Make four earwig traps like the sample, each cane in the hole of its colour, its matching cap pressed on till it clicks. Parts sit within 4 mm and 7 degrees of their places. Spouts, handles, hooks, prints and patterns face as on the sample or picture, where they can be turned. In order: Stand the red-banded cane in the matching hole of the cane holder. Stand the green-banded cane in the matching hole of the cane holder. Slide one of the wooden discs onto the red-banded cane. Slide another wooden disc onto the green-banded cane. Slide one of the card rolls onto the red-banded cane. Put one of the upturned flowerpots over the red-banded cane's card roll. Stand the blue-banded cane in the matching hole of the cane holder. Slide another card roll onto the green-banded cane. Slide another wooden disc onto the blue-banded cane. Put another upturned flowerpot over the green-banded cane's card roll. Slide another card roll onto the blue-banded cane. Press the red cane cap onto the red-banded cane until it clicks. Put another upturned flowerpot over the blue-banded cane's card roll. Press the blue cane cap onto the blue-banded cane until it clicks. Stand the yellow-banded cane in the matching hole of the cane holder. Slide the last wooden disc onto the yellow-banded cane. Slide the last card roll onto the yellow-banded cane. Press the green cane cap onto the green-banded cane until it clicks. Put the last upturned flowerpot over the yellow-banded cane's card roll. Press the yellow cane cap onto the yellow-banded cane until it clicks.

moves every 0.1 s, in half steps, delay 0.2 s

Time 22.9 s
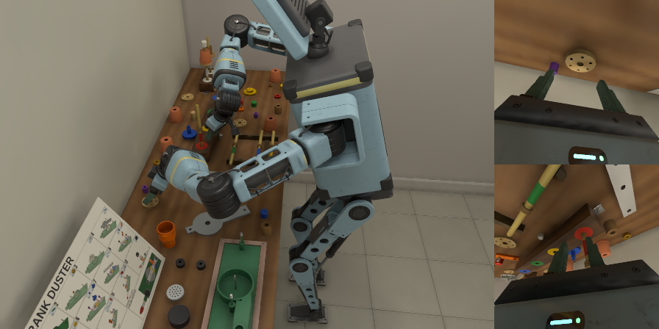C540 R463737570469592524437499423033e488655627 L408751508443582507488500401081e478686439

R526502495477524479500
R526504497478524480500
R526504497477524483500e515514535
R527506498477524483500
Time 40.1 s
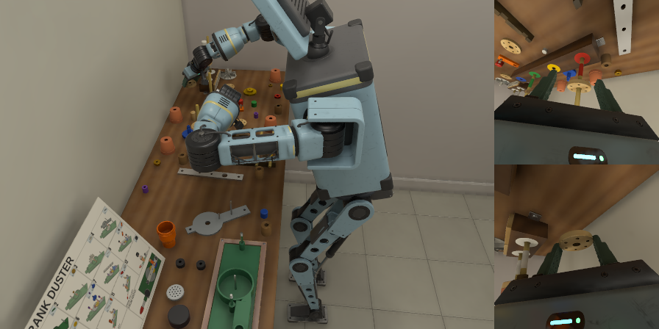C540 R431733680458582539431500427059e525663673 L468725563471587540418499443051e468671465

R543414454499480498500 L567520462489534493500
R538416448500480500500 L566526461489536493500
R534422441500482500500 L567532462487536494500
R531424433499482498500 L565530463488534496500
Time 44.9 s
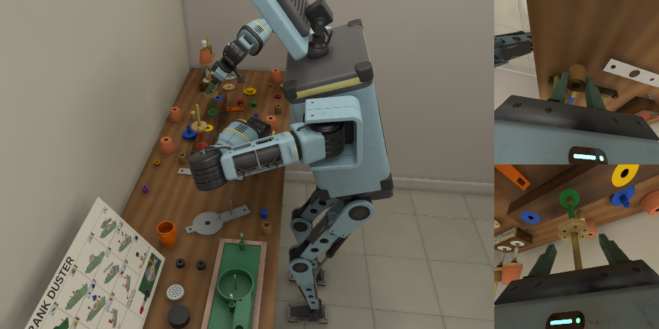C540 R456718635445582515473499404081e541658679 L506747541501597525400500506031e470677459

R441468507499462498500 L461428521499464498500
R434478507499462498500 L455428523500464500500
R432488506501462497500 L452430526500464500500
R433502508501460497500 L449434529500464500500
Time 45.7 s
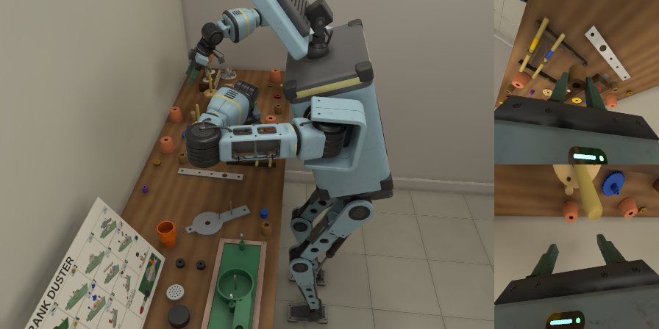C540 R430711638449585485526499404074e528655673 L488718551489597522410500456031e468659465

R458558501503460497500 L440446535500464500500
R466562500502462499500 L440446535501464502500
R474564499502462499500 L439448537501464502500
R482566498504462499500 L440452539500464500500
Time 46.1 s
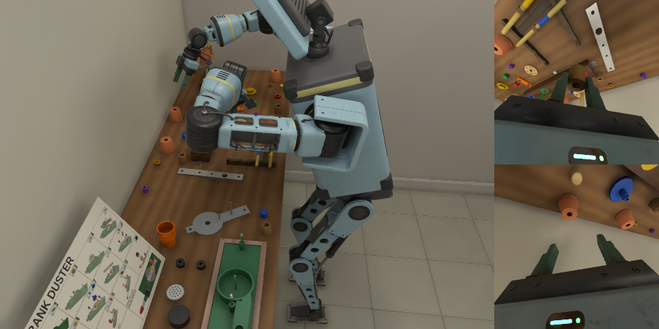C540 R419724639458586472555499417074e517663667 L474704559482597518428500431031e469652473

R486566497504462499500 L437452538500464500500
R488560496504468499500 L438458536500464500500
R490550497502476499500 L441462537501468502500
R491538499502486499500e475520473 L447468535501474502500
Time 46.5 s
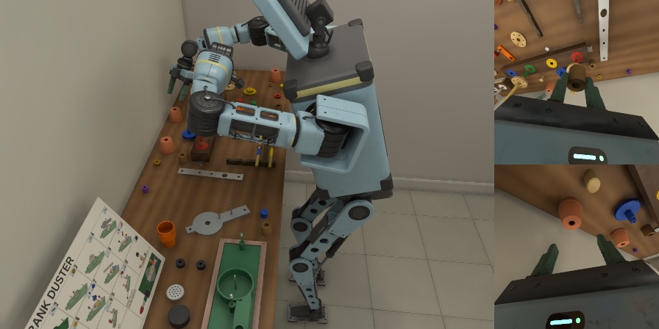C540 R416736638467588464573500432074e508673659 L462695567479597513446500416031e470647483

R494530500502494499500e482512481 L455474529501480502500e511482541
R496514500 L465482521e509486531
L476488515500496500500
R500500500500500500500
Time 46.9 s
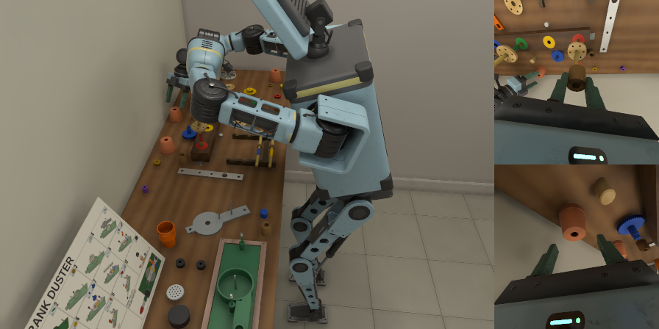C540 R414744638471588462579500439074e504676655 L452688573476597509462499407031e472644492

hold
hold
hold
L500510500
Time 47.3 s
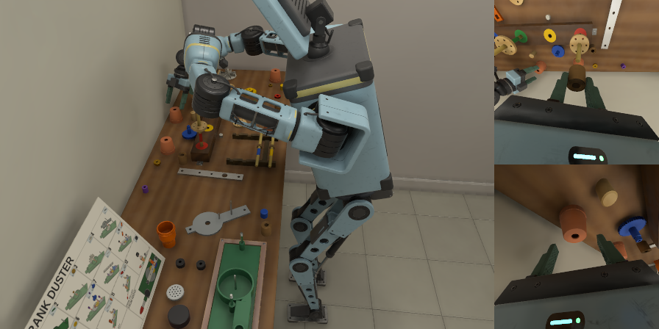C540 R414744638471588462580500439074e504676655 L450688575477597509463499407031e473644493

L501522502501500502500
L500536500
L500542500
L500538500
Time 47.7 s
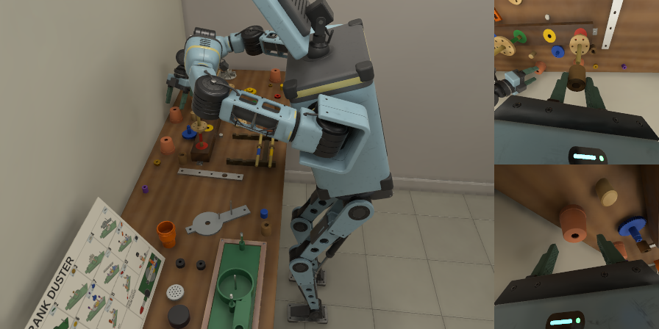C540 R414744638471588462579500439074e504676655 L450692575476597509463499407031e472646493

L500534500500502500500
L500538500
R500502500 L501548502
R499510503 L500560500e496524500
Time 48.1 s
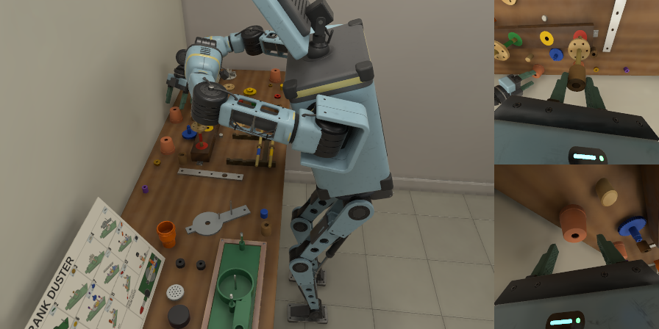C540 R414744638471588463579500439074e504676655 L449700575476597509462499407031e471651492

R499522503 L500566500
R500536500 L500566500
R500544500 L500558500
R500540500 L500542500
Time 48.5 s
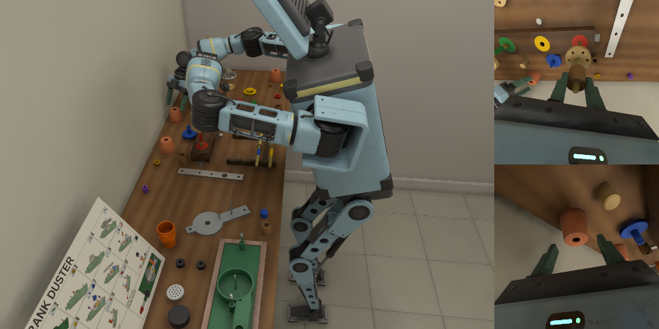C540 R414749638471588463579500439074e504679653 L449713575476597509462499407031e470657492

R498526501 L500526500
R500512500 L500512500
hold
R500500500
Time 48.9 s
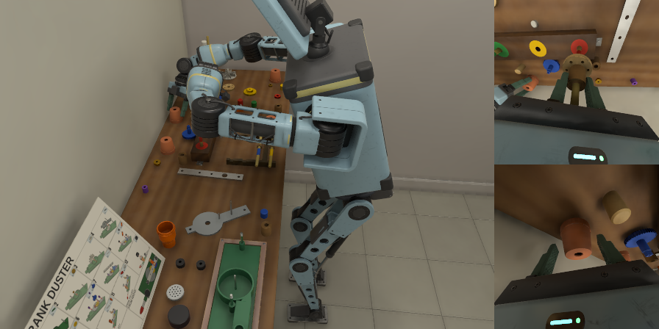C540 R414755638471588463579500439074e503682651 L449720575476597509462499407031e470661492

R500500500500500500474 L500500500500500500520
hold
hold
L500500500
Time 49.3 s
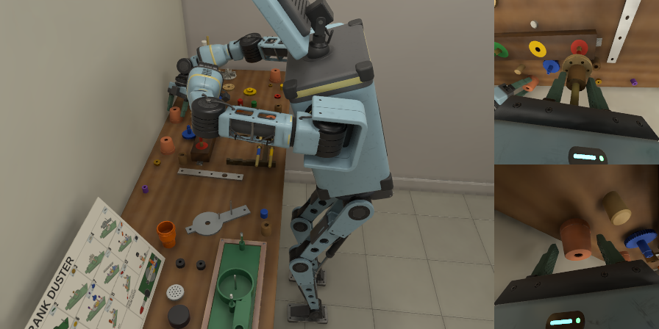C540 R414755638471588463579500439052e503682651 L449720575476597509462499407051e470661492

hold
hold
R500488500500500500495 L508492497
R500472500 L515482494
R505448502500504500500 L526464488500496500500
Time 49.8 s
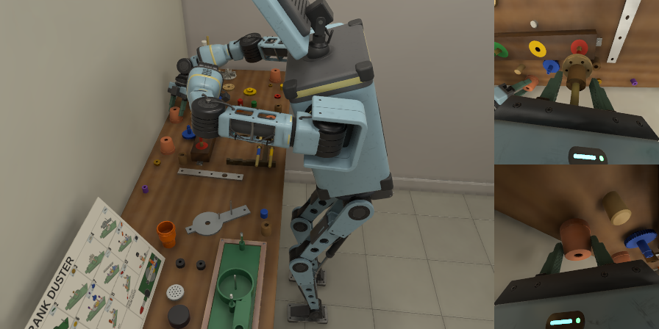C540 R414754638471588462579500439052e503682652 L450720575476597509462499407051e469661492

R513430501500510500500e527450543 L537452478499494498500e499464479
R527414498500518500500e544434556 L545442460499492498500e499456464
R540406494500526500500e556430560 L549440443499488498500e499458451
R546398485498530501500e563432556 L548440429499486498500
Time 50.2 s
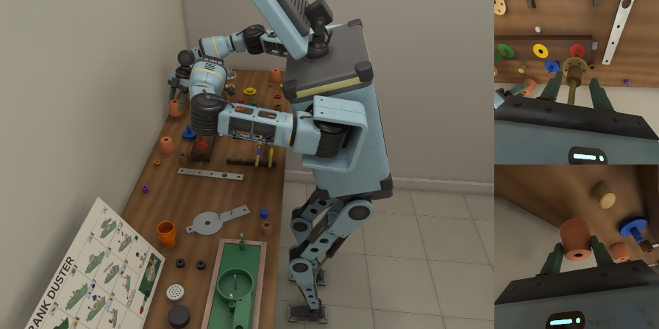C540 R417740638469588465575500434052e509672660 L457710570476597508466499406051e469654487

R549406478499532498500e558440542 L547450419499486496500
R548406467499532498500e552442532 L542454412499486496500
R547408459500532500500e540448522 L538458407499486496500
R543414450499532498500e530454512 L537464405499486496500
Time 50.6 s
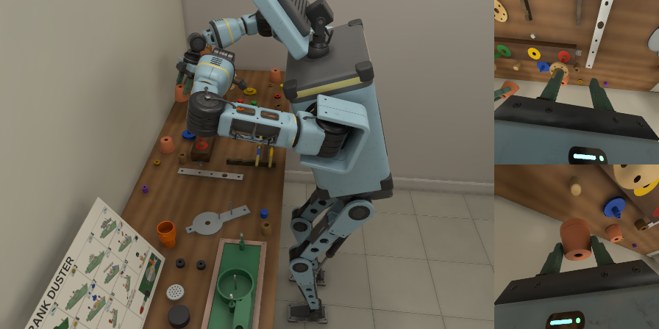C540 R428717632460588474555500417052e521658670 L468698551477597505477500403051e470646473

R540414441497532499500e518454502 L537466403499486498500
R536422429499532498500e504454492 L536468401499486498500
R531430422500532500500e489450481 L536470401499486496500
R526438416500532500500 L534472402499488496500
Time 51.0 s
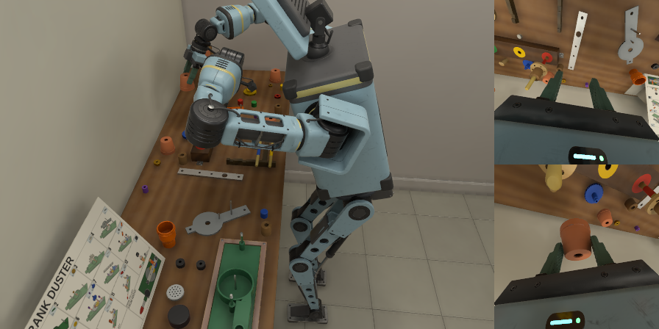C540 R435701621456588482537500407052e526648671 L474691533477597503485500401051e474642454

R524440410500532500500 L533470409499488496500
R523452406499532498500 L528474421499488496500
R522458402498532501500e456444439 L524476438499492498500
R523468400498532501500e451444426 L516482458
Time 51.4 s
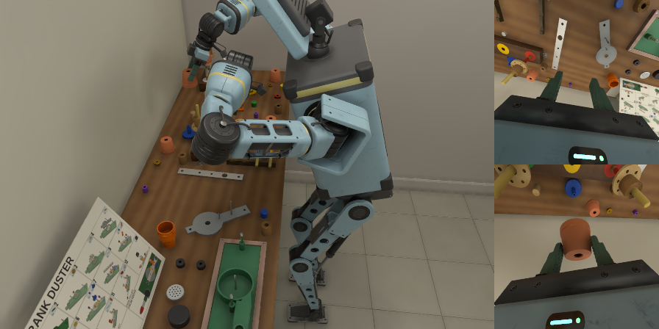C540 R442688600453588494512500401052e519638663 L482684512479598501495500400051e481641437

R523478402499530498500e452450422 L512488474499498498500
R523488413499524498500e458462426 L506496487
R520496428498518501500e470472441
R518502451498510501500
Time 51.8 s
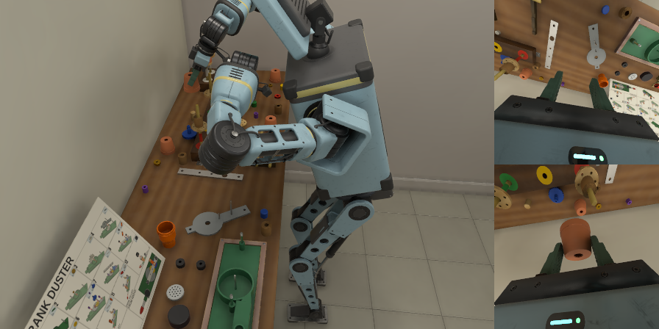C540 R446684582453588503493499400052e509627647 L484682507480598501496500400051e485640431

R515502471
R508502488
hold
hold
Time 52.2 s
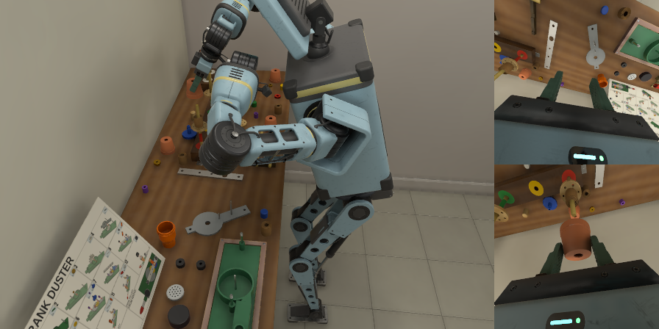C540 R449684574453588504489499401052e506625641 L484682507480598500496500400051e485640431

R500500500
R500502500
R502510499
R503522497
R503540497500502500500
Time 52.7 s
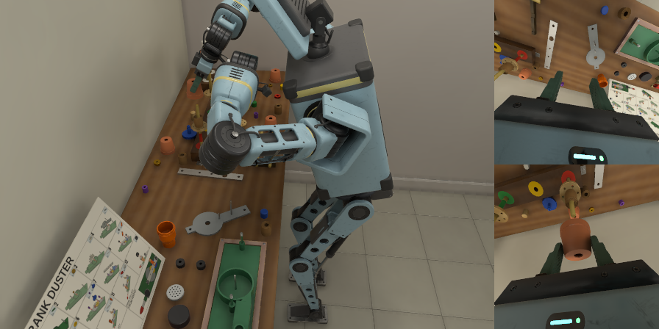C540 R449686574453588504489499401052e506625641 L484682507480598500496500400051e485640431

R502554499
R502566499e484524497
R500570500e483524495
R500562500
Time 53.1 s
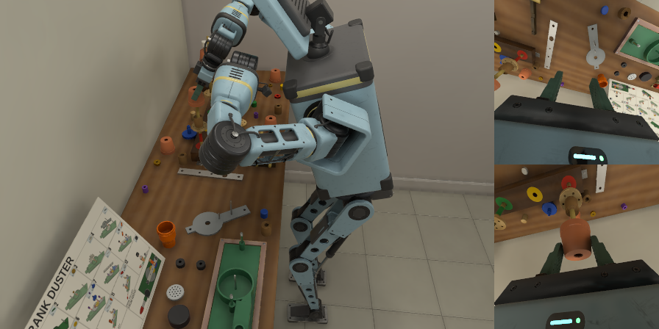C540 R450698574454588504488499401052e503630641 L484682507480598500496500400051e485640431

R500550500
R502544499
R500536500
R500538500
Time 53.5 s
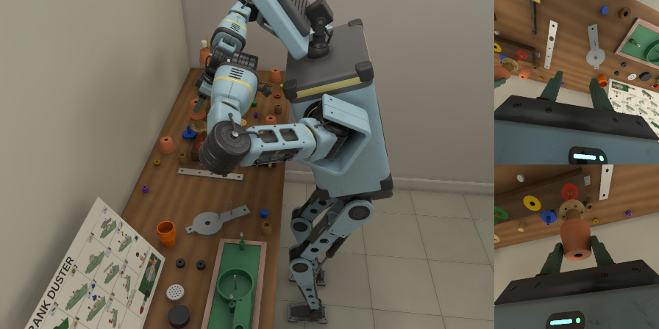C540 R450708574454589504488499401052e500635640 L484682507480598500496500400051e485640431

R500544500
R500538500
R500526500500500500523e493508494
R500512500
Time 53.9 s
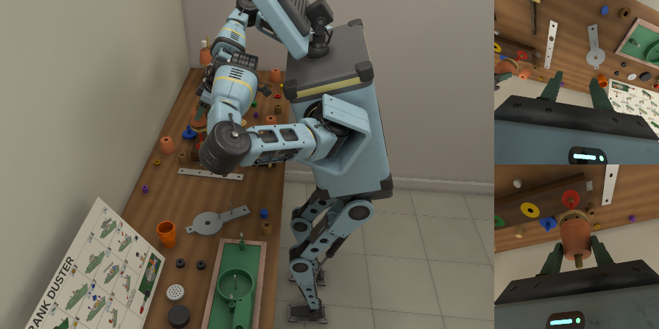C540 R450717574454589504488499401053e498640640 L484682507480598500496500400051e485640431

hold
hold
hold
L500500500
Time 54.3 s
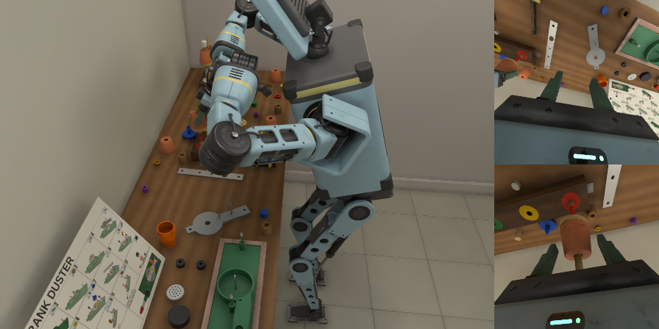C540 R450718574454588504488499401075e497640639 L484682507480598500496500400051e485640431

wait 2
R510494498
R521488499499502498500
R530484495500506494500
R538486492498512490500
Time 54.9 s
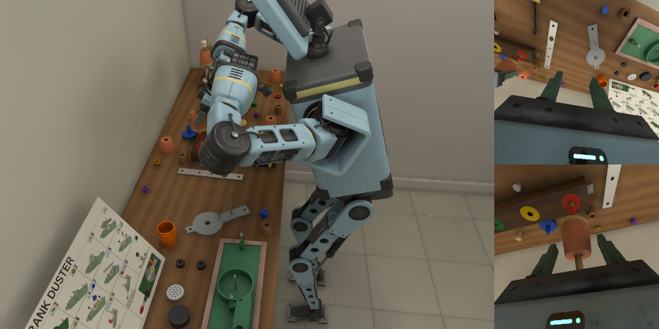C540 R452716573454589505487499401075e498639639 L484682507480598500496500400051e485640431

R543488484497520486500
R545492477498524482500
R545502466496526478500e484492463
R542510459492528477500
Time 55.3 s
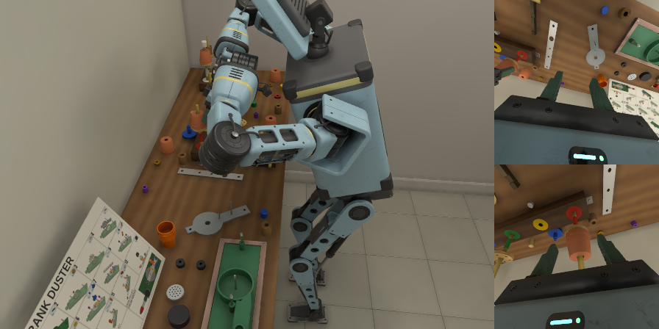C540 R462714570466594509472499404075e497637636 L484682507480598500496500400051e485640431

R534520453490528478500
R524528450490528478500
R515532450490528478500
R511534449488528479500
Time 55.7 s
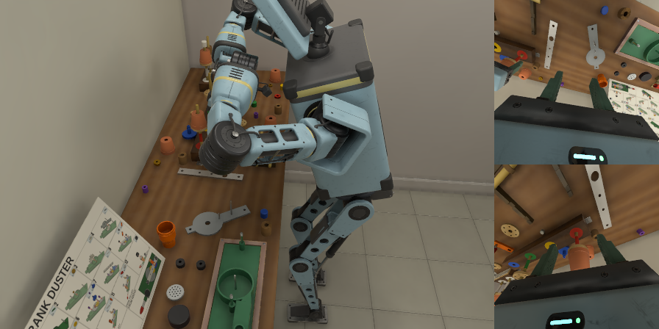C540 R468718559484598508452499412075e492640628 L484682507480598500496500400051e485640431

R505536451487528481500
R501536451487528481500e483534470
R498536449485528482500
R497536450484528485500
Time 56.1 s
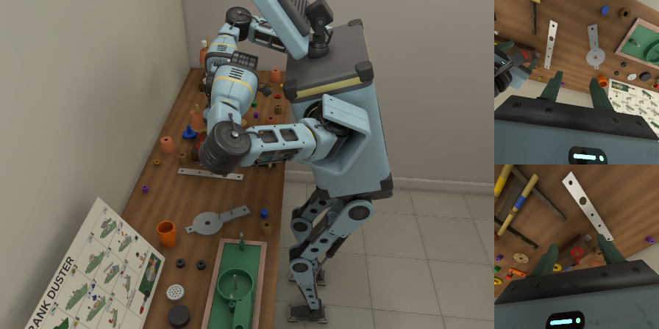C540 R469725550498600501437500422075e488647621 L484682507480598500496500400051e485640431

R495536451484528485500
R493534452482528485500
R491528452483526487500
R494522455483522489500
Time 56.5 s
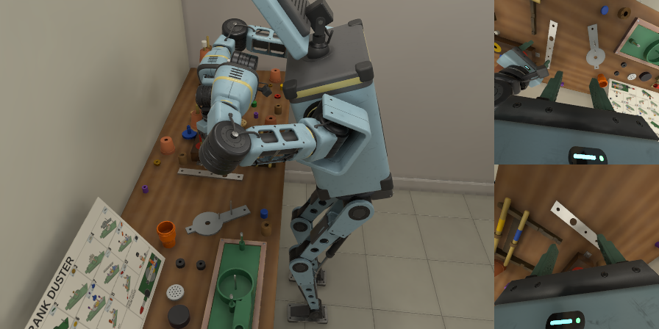C540 R468733538510599487420500440075e485657616 L484682507480598500496500400051e485640431

R501516457486518492500
R508512459492512495500
R509508467495506498500e496504478
R508508476
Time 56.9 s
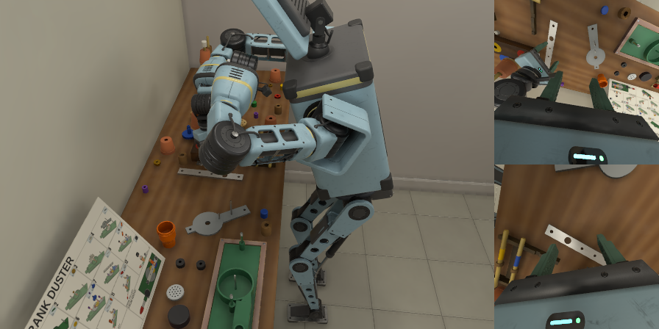C540 R468736530513597478414500449075e484663613 L484682507480598500496500400051e485640431

R504504488
hold
hold
hold
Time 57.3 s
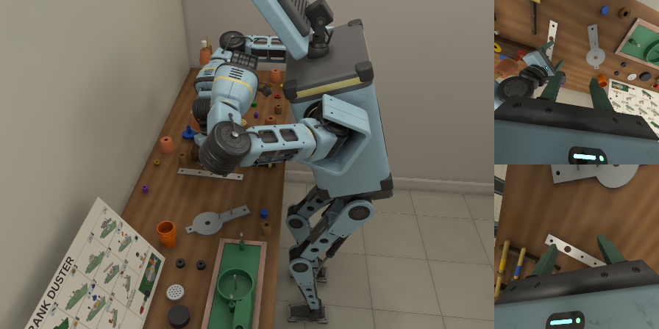C540 R469737527513596477414500450075e484663610 L484682507480598500496500400051e485640431

B499497496
B497492488
R501500502 B495485480
B493479472
B491474465
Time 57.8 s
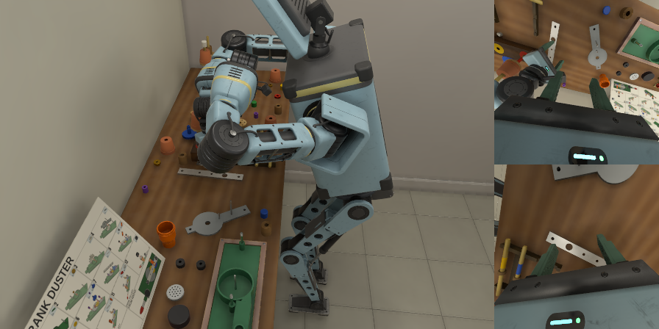C540 R471737534512596476412500453075e487663616 L485682514480598501492500400051e483640436

B489471460
B488468456
B487466452
B486465450
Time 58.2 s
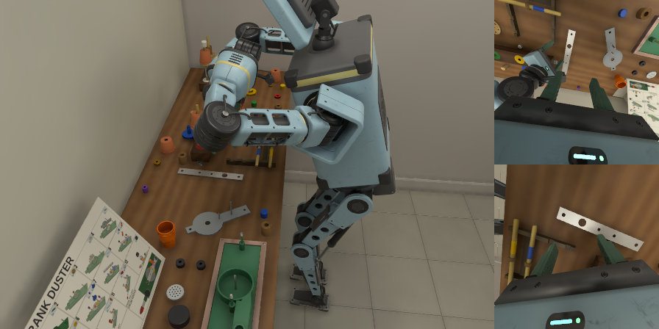C540 R477737555510596475407500463075e503663636 L488682534481598503482500402051e478640458

B486465451
B487466453
B489468456
B490471460
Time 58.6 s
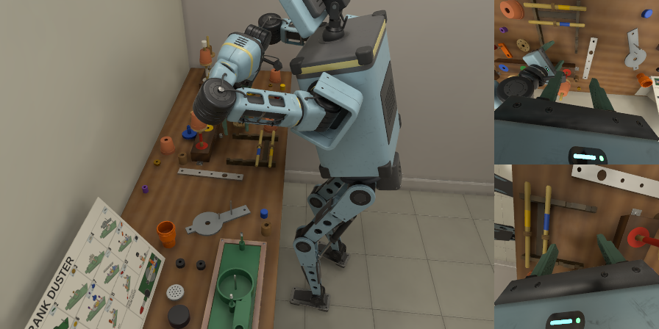C540 R489737583506596474403500477075e527663659 L497682560481598506468499405051e476640486

B491476466
B493481473
B495486480
B497492489
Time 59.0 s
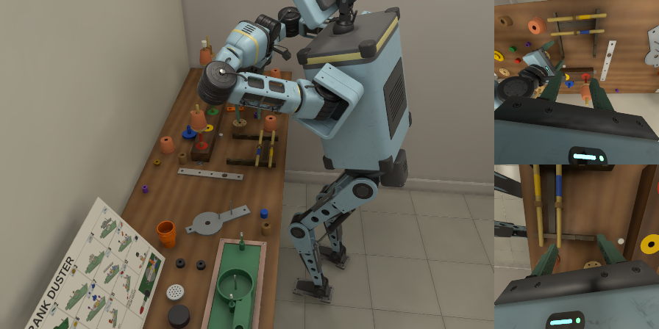C540 R500737602503596473401499488075e545663673 L506682579482598508457499410051e476640506

hold
hold
R501500487498500501460 L488502492 B500500500
R504498477496502500460 L477502485
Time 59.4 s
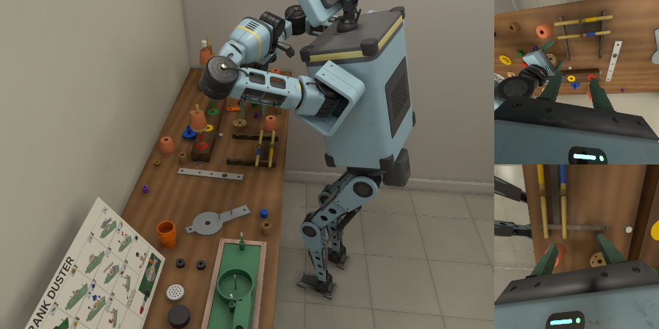C540 R502737604503596473401500489075e549663675 L507682580482598508456500410051e477640510

R508498465489506498460 L463504475
R509498454484508497474 L449508461
R510504441478510498500 L437516444500506500500
R510508430471512498500 L432522431500512500500
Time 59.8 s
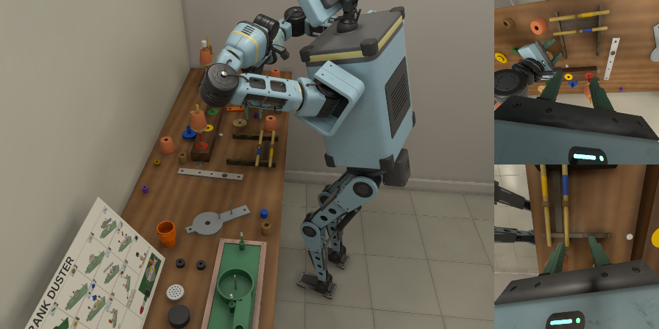C540 R503737597502594466400500492035e548666674 L500683575482598508456500410051e478645501

R511516426468514499500 L437528423501516502500
R511520426468514501500e502548495 L444532418501522502500
R510526428468514501500e504550492 L453538413501524502500
R506530436468514501500e506556493 L462542409501524502500
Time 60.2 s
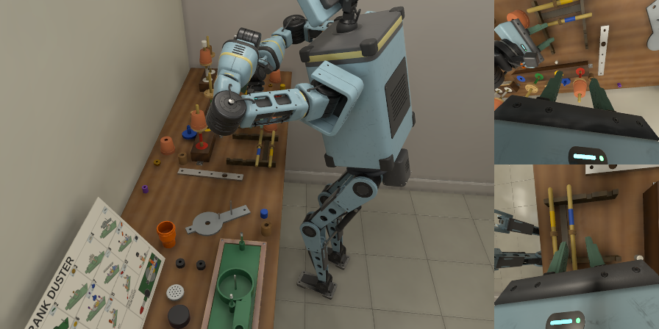C540 R505740582499584446400500502033e548675673 L486689560484598512445501416051e486655479

R504530447473512502500 L474546407499524503500
R504526460479510501500 L483548408499524503500
R502520471486506503500 L491550407501524502500
R502518482492504501500 L500552406501524502500
